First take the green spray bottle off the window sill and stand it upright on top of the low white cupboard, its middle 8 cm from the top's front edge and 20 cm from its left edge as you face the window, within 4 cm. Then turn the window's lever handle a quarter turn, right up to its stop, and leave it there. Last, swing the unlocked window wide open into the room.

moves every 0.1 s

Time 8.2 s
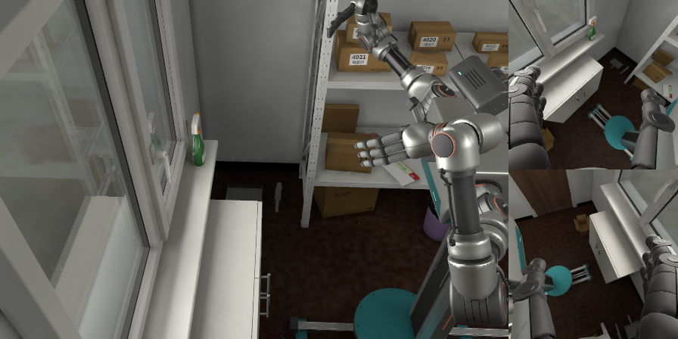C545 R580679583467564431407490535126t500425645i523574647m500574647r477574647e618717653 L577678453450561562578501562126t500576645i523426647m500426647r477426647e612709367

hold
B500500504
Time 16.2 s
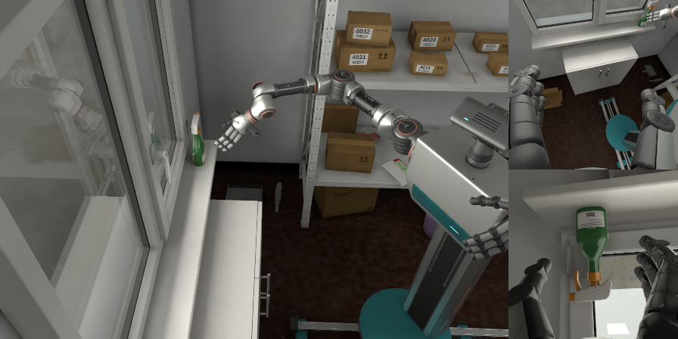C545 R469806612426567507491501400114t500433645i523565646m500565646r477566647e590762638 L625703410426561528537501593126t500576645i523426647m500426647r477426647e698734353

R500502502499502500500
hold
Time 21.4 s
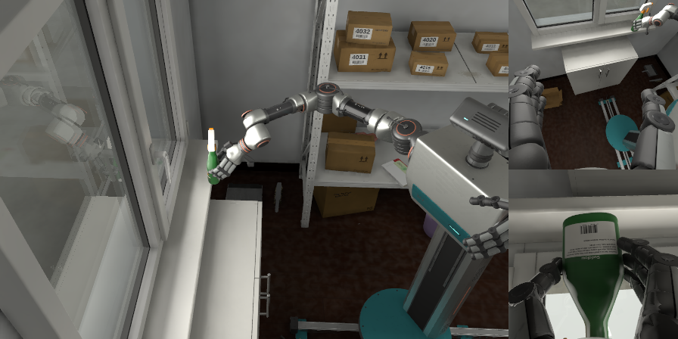C545 R463821578426567497504500400074t500453645i523538647m500544646r477543647e575770627 L625703410426561528537501593126t500576645i523426647m500426647r477426647e698733353

R522498451500494500500
R520500450499494500500
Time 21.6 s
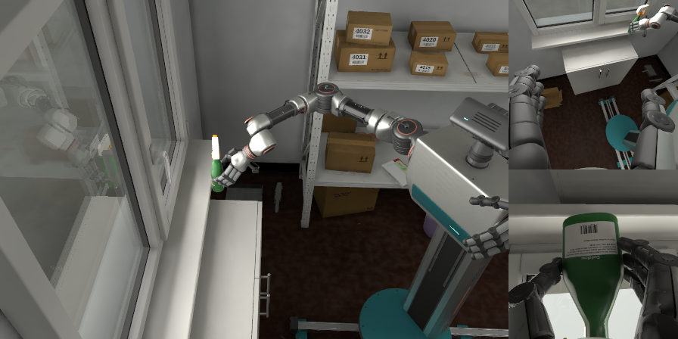C545 R468821567426567494509500400074t500453645i523538647m500544646r477543647e574770626 L625703410426561528537501593126t500576645i523426647m500426647r477426647e698733353

R518503449500494500500
R515505449500494500500
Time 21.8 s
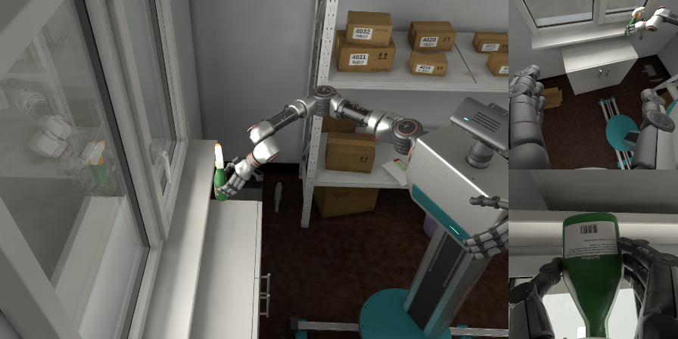C545 R472822556426567491513500401074t500453645i523538647m500544646r477543647e571771623 L625703410426561528537501593126t500576645i523426647m500426647r477426647e698733353

R513506448500494500500
R511508448500494500500
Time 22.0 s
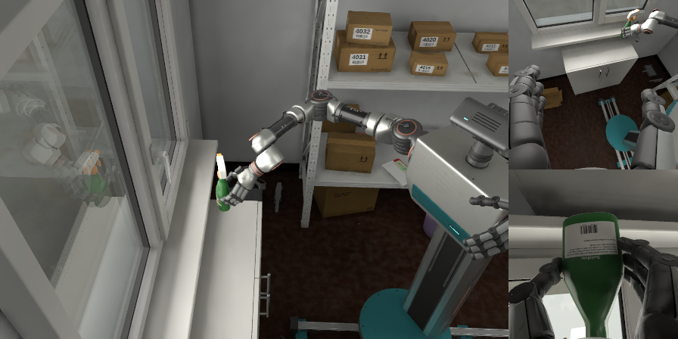C545 R473823547427567488516500401074t500453645i523538647m500544646r477543647e568773619 L625703410426561528537501593126t500576645i523426647m500426647r477426647e698733353

R509510449500494500500e481509474
R506512449500494500500e481509472
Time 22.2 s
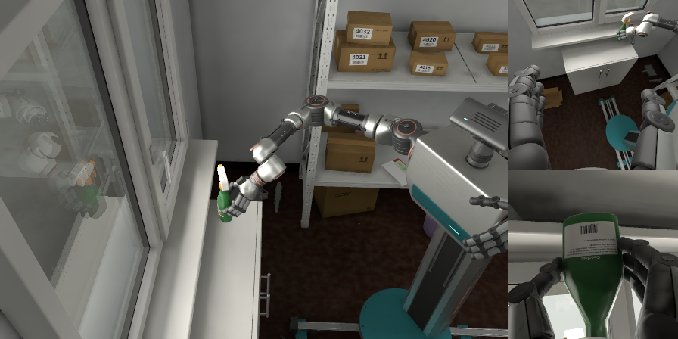C545 R475826535427567485521500402074t500453645i523538647m500544646r477543647e563776613 L625703410426561528537501593126t500576645i523426647m500426647r477426647e698733353

R505513449499494500500e482511470
R505514449499494500500e483512468
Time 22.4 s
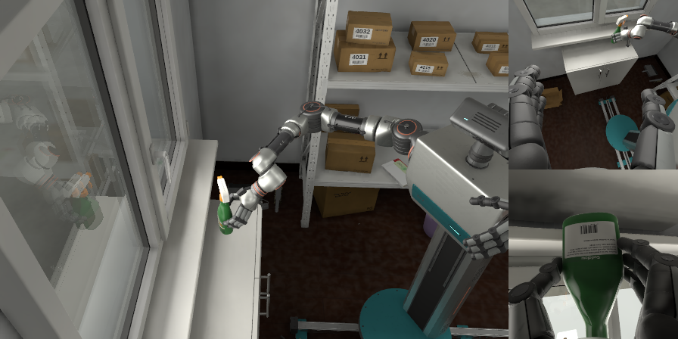C545 R476830521428567480526500404074t500453645i523538647m500544646r477543647e559778606 L625703410426561528537501593126t500576645i523426647m500426647r477426647e698733353

R504514450500494500500e484512466
R504513449500493500500e486512466
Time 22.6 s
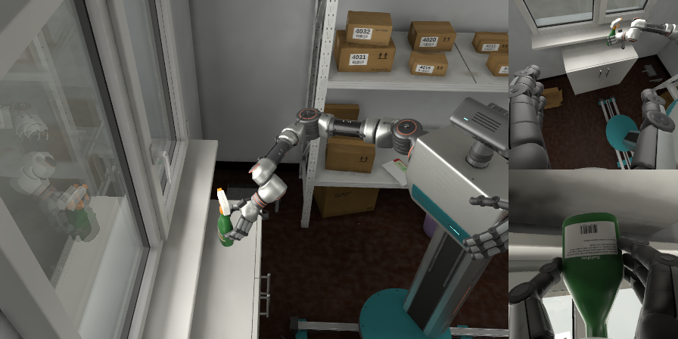C545 R477834510430567477531500405074t500453645i523538647m500544646r477543647e555781599 L625703410426561528537501593126t500576645i523426647m500426647r477426647e698733353

R505513449500493500500e487511464
R505513450500494501500e489512463
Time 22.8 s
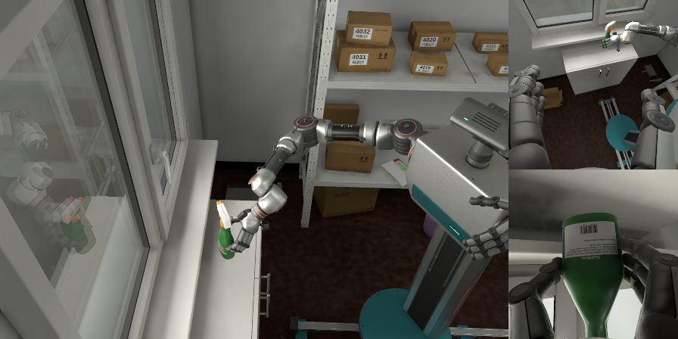C545 R477837498431567474536500407074t500453645i523538647m500544646r477543647e552784591 L625703410426561528537501593126t500576645i523426647m500426647r477426647e698733353

R505513450500494501500e490512460
R505514449500494500500e492511460
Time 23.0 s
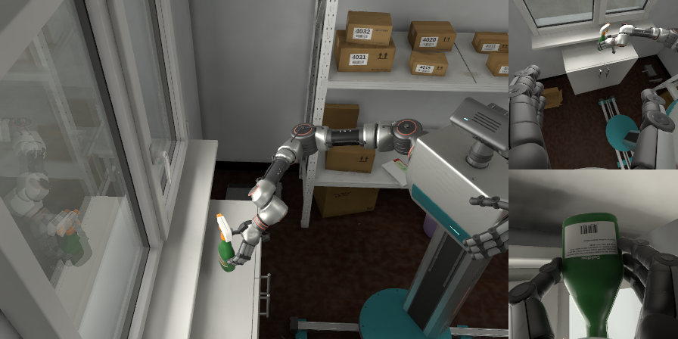C545 R478841487432567471540500408074t500453645i523538647m500544646r477543647e550786582 L625703410426561528537501593126t500576645i523426647m500426647r477426647e698733353

R504513449499494500500e494510459
R504513450499494501500e496510458
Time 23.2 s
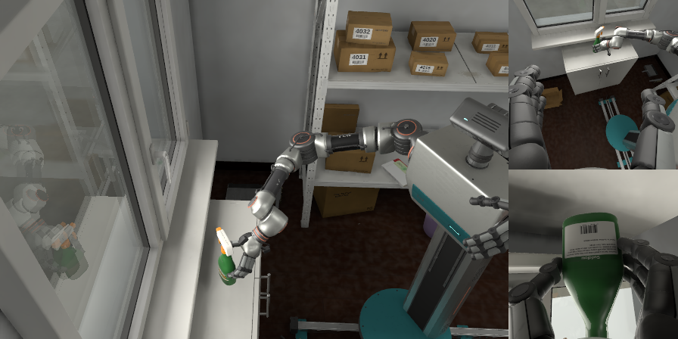C545 R479844475433567467544500410074t500453645i523538647m500544646r477543647e549789573 L625703410426561528537501593126t500576645i523426647m500426647r477426647e698733353

R505513450500494501500e499510458
R505514450500494500500e501509456
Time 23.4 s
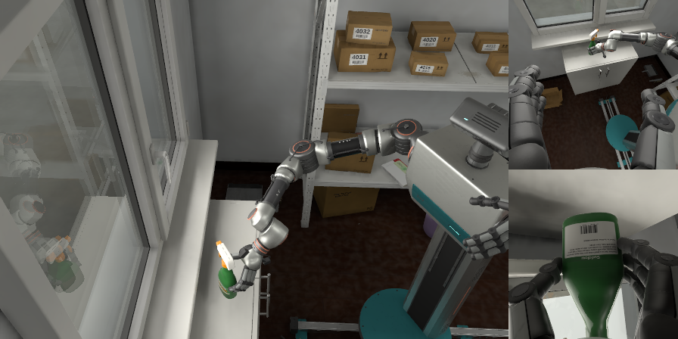C545 R479847464435567465548500412074t500453645i523538647m500544646r477543647e548791563 L625703410426561528537501593126t500576645i523426647m500426647r477426647e698733353

R504514450500494500500e503507454
R504518456500495501500e505509455
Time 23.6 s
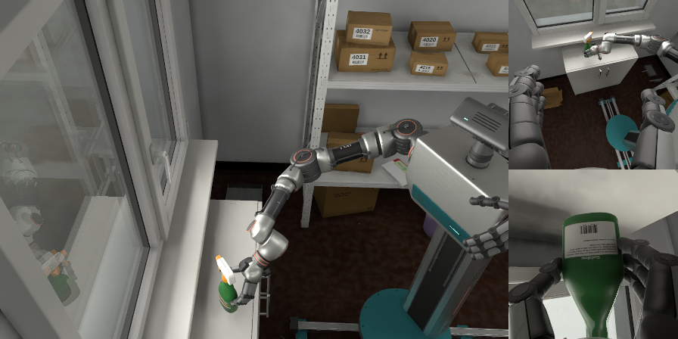C545 R480851453437567462552500414074t500453645i523538647m500544646r477543647e549793552 L625703410426561528537501593126t500576645i523426647m500426647r477426647e698733353

R504523464499496501500e508511462
R503528477499497500500
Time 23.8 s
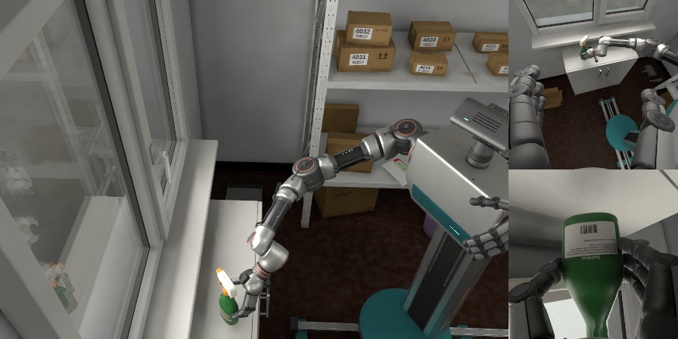C545 R481856446437567461553500415074t500453645i523538647m500544646r477543647e551795543 L625703410426561528536501593126t500576645i523426647m500426647r477426647e698733353

R501529489
R500523497
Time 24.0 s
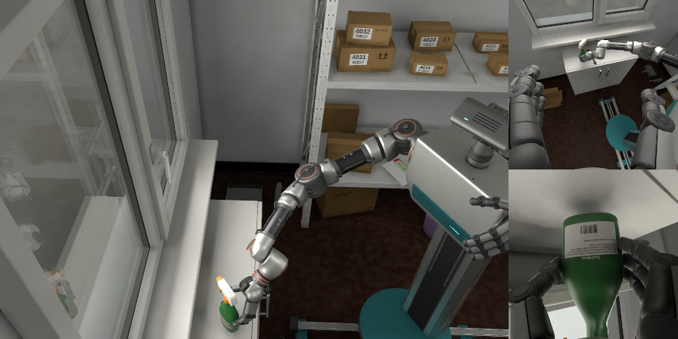C545 R481864443438567460554500416074t500453645i523538647m500544646r477543647e553798538 L625703410426561528537501593126t500576645i523426647m500426647r477426647e698733353

R500517500
R500512501500499501500
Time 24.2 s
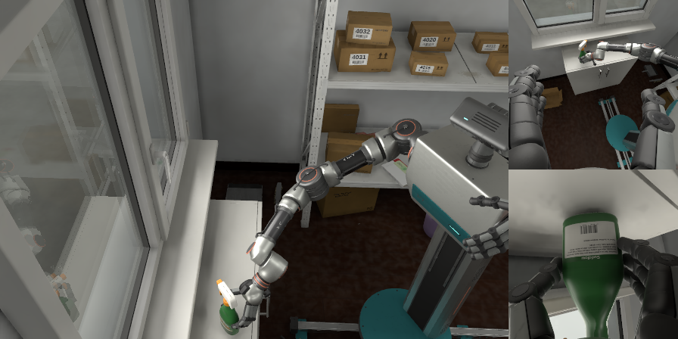C545 R481868443438567459555500416074t500453645i523538647m500544646r477543647e554800536 L625703410426561528537501593126t500576645i523426647m500426647r477426647e698733353

R501511502t500514499i500493499m500493500r500492499
R501506501500500500500t500505500i500498500m500498500r500497500
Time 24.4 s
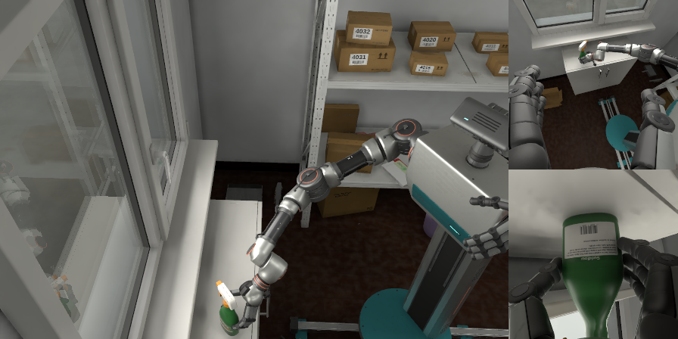C545 R481869443438567459555500417074t500453645i523538647m500544646r477542647e555801536 L625703410426561528537501593126t500576645i523426647m500426647r477426647e698733353

Rt500499500i500501500m500501500r500501500
Rt500499500i500501500m500502500r500502500
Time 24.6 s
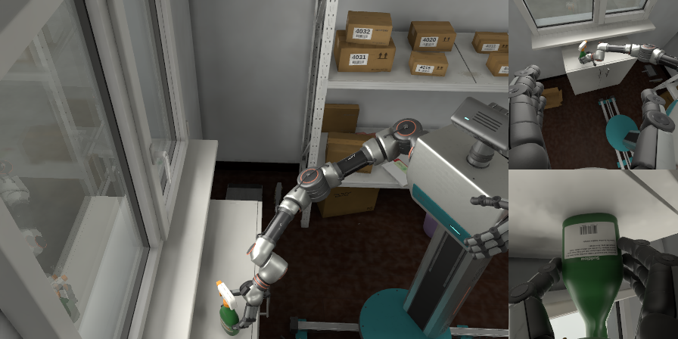C545 R481869443438567459555500416076t500451645i523539646m500545646r477543647e555801536 L625703410426561528537501593126t500576645i523426647m500426647r477426647e698733353

Rt500499500i500502500m500502500r500502500
Rt500498500i500503500m500503500r500503500
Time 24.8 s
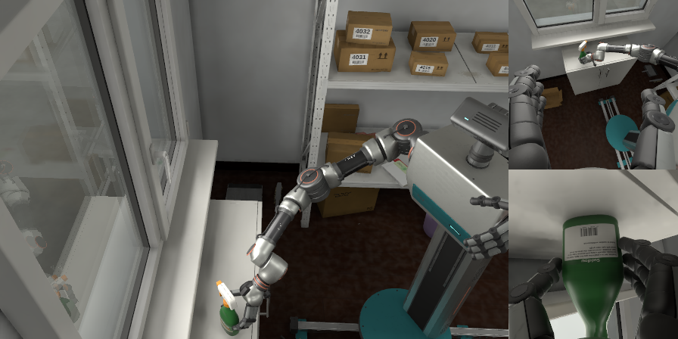C545 R481870443438567459555500416078t500450645i523540646m500546646r477545647e555801536 L625703410426561528537501593126t500576645i523426647m500426647r477426647e698733353

Rt500495500i500508500m500505500r500506500
Rt500489500i500516500m500510500r500511500
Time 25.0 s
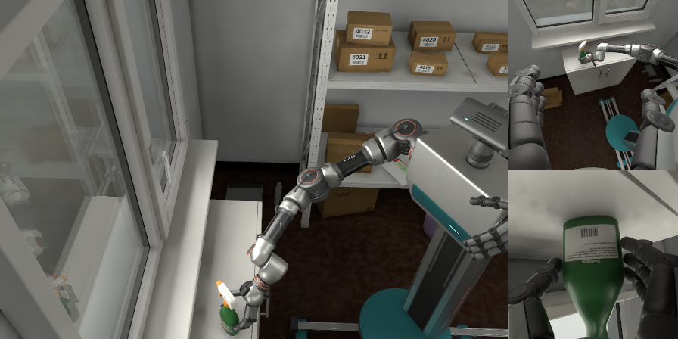C545 R481870443438567459555500416081t500449645i523543647m500548646r477547647e555801536 L625703410426561528537501593126t500576645i523426647m500426647r477426647e698733353

Rt500491500m500509500r500510500
Rt500495500
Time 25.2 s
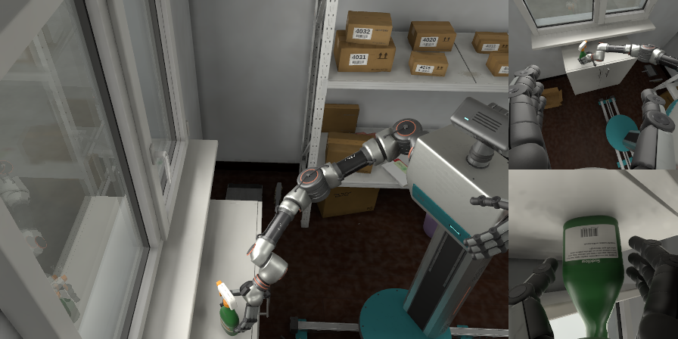C545 R481870443438567459555500416096t500442645i523554647m500555647r477555647e555801536 L625703410426561528537501593126t500576645i523426647m500426647r477426647e698733353

Ri500504500
hold
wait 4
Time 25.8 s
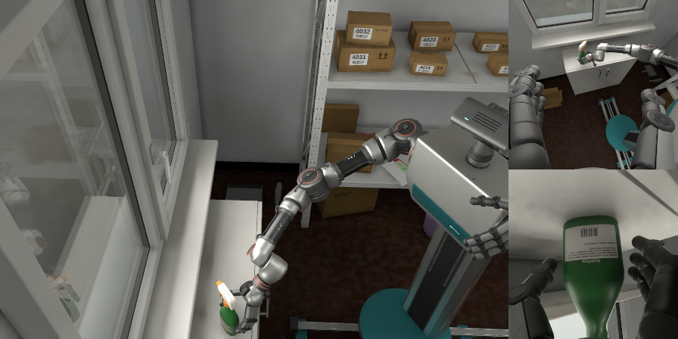C545 R481870443438567459555500416097t500442645i523557647m500557647r477556647e555801536 L625703410426561528537501593126t500576645i523426647m500426647r477426647e698733353

R505494504t500495500i500504500m500505500r500505500
R512487508i500505500r500506500
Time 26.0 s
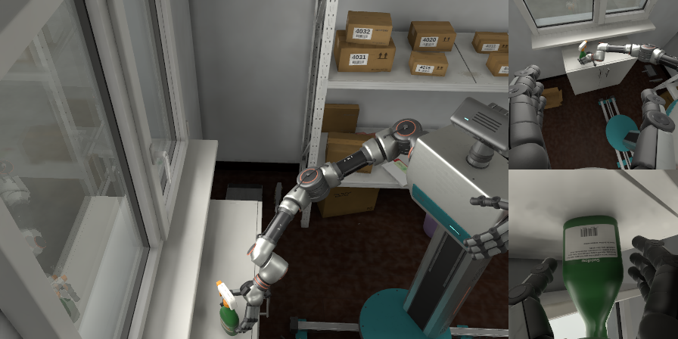C545 R482869444438567459555500416099t500441645i523558647m500558647r477557647e554801538 L625703410426561528537501593126t500576645i523426647m500426647r477426647e698733353

R519479514
R526472517m500502500e490490536
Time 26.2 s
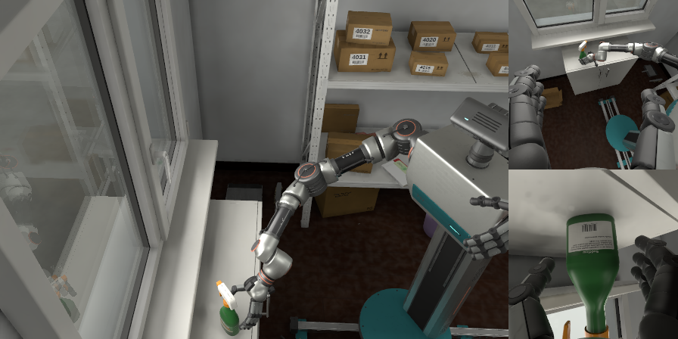C545 R486864447438567459555500416106t500438645i523561647m500561647r477561647e553800544 L625703410426561528537501593126t500576645i523426647m500426647r477426647e698733353

R529467520e490487537
R530464520t500506500i500498500m500497500r500498500e492486535
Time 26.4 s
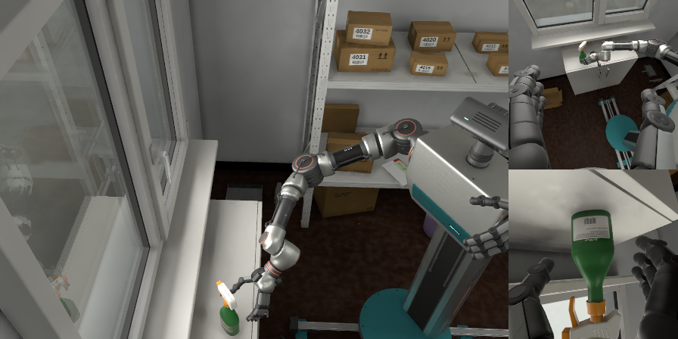C545 R492857451438567459555500416107t500437645i523562647m500562647r477562647e550797553 L625703410426561528537501593126t500576645i523426647m500426647r477426647e698734353

R528461518t500511500i500492500m500491500r500492500e494485530
R524458516t500512500i500489500m500488500r500489500e494481525
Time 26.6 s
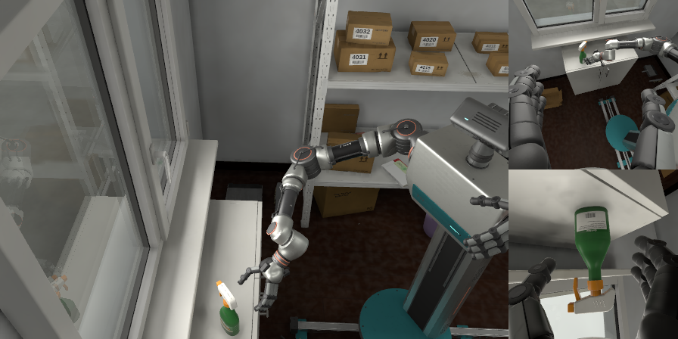C545 R499848455438567459555500416099t500442645i523559647m500558647r477559647e549794560 L625703410426561528537501593126t500576645i523426647m500426647r477426647e698734353

R518455515500501500500i500489500m500488500r500489500
R511453515500502501500t500505500i500489500m500488500r500489500
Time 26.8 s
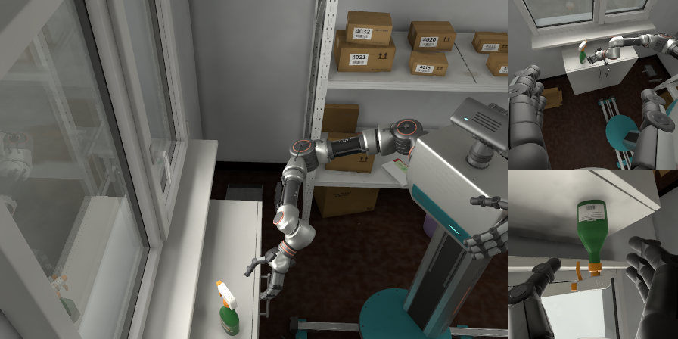C545 R503838458437566459555500416085t500448645i523552647m500550647r477552647e548790565 L625703410426561528537501593126t500576645i523426647m500426647r477426647e698734353

R501454516500504502500t500504500i500489500m500488500r500489500
R490455518499505504500t500505500i500488500m500488500r500488500e497481514
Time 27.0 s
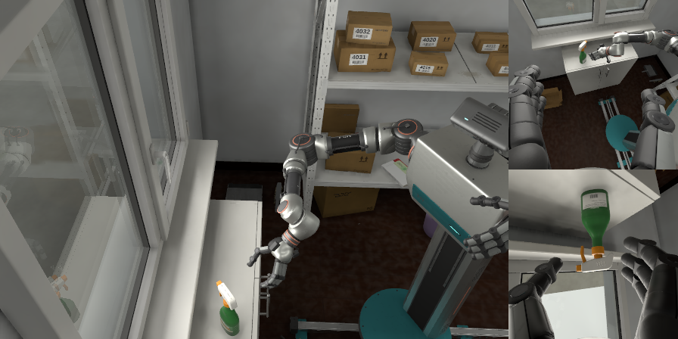C545 R504831461436566460553501415078t500449645i523547647m500545647r477547647e547786568 L625703410426561528537501593126t500576645i523426647m500426647r477426647e698734353

R480458520498507507500t500507500i500488500m500488500r500488500e497479513
R474462521498509508500t500509500i500489500m500495500r500489500
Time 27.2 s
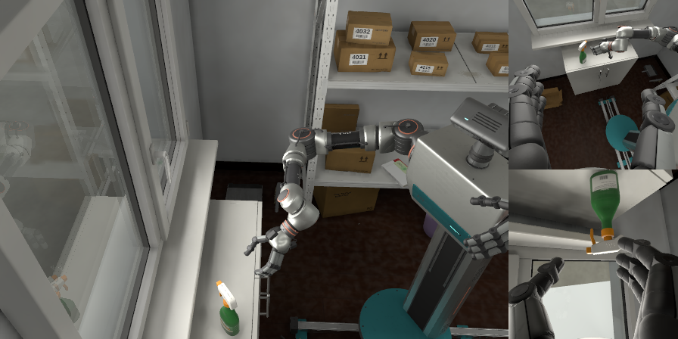C545 R500819467430561463548502412066t500452645i523538647m500536647r477538647e547781572 L625703410426561528537501593126t500576645i523426647m500426647r477426647e698734353

R473463521498509507500t500509500i500495500m500495500r500495500
R473463522498509507500t500510500i500496500r500496500
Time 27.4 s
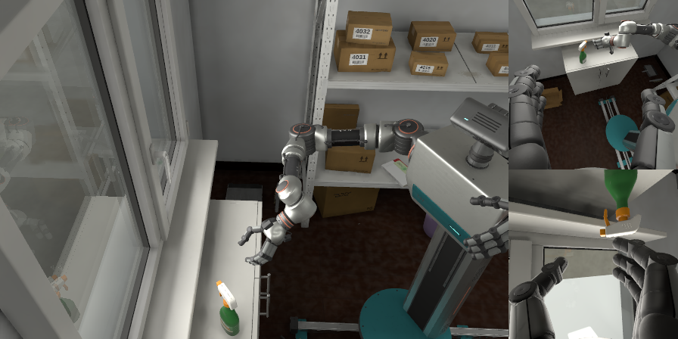C545 R495812470426558466543503410060t500456645i523533647m500534647r477534647e547778574 L625703410426561528537501593126t500576645i523426647m500426647r477426647e698734353

R472463521498509508500t500501500i500499500m500499500r500499500
R472463521498509508500t500504499i500496499m500496499r500495499
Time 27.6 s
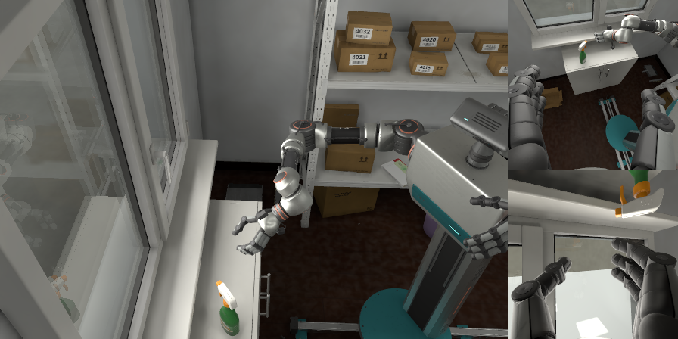C545 R487802477419552472535504406053t500461645i523532647m500532647r477532647e546776576 L625703410426561528537501593126t500576645i523426647m500426647r477426647e698734353

R473463521498509508500t500502500i500499500m500499500r500499500e500486507
R473464521498509508500t500505500e500486507
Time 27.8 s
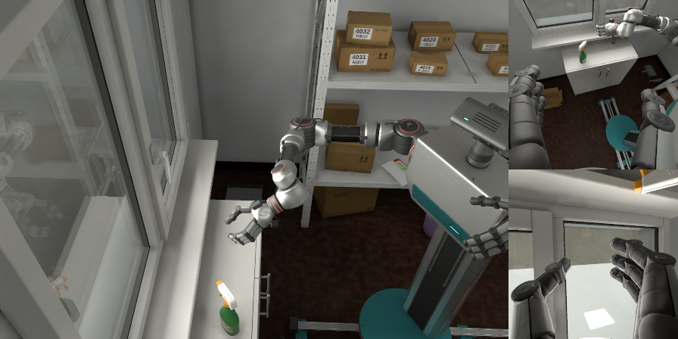C545 R481793481414546477529504404051t500462645i523530646m500531646r477530646e546773577 L625703410426561528537501593126t500576645i523426647m500426647r477426647e699733353

R473464521498509509500t500505500r500501500e500488505
R473463521498509509500i500498500m500498500r500498500e499488503
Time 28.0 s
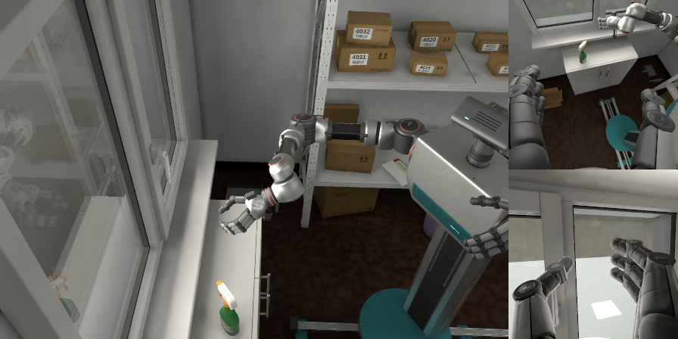C545 R475785486410540482522504402049t500465645i523531647m500531647r477531647e546770578 L625703410426561528537501593126t500576645i523426647m500426647r477426647e699733353

R472463521498509508500t500509498i500495499m500495499r500495499e499487502
R472464521498509508500t500502500i500501500m500501500r500501500
